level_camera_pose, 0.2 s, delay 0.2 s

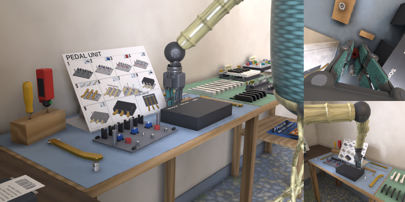R 94 410 1462, 0 100 -1, 81 0 -59, 16. Camera 432, 0 26 97, 100 0 0
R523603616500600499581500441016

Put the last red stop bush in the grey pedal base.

R523601615500600499581500441012
